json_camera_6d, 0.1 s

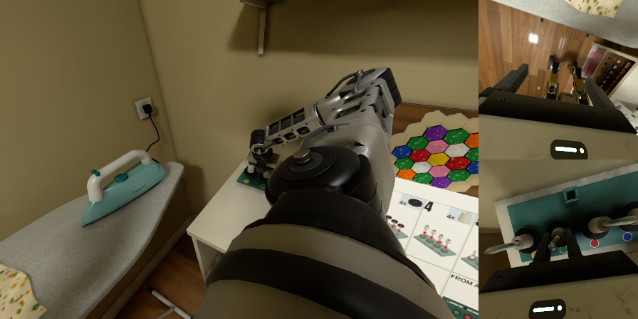R 112 48 733, 23 50 84, 89 24 -39, 27. L -334 240 51, 0 81 58, 41 -53 74, 110. Base. Head -66 35. Camera 535, 0 -81 -58
{"right": {"position": [0.112, 0.048, 0.733], "rotation": [0.393, -0.832, 0.392, 0.891, 0.239, -0.386], "gripper": 0.027}, "left": {"position": [-0.334, 0.240, 0.051], "rotation": [-0.912, -0.238, 0.334, 0.410, -0.529, 0.743], "gripper": 0.110}, "base": [0.000, 0.000, 0.000], "head": [-1.148, 0.619]}

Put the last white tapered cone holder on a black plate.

{"right": {"position": [0.093, 0.053, 0.730], "rotation": [0.394, -0.817, 0.420, 0.900, 0.251, -0.357], "gripper": 0.000}, "left": {"position": [-0.336, 0.241, 0.051], "rotation": [-0.912, -0.237, 0.335, 0.410, -0.530, 0.742], "gripper": 0.110}, "base": [0.000, 0.000, 0.000], "head": [-1.146, 0.619]}
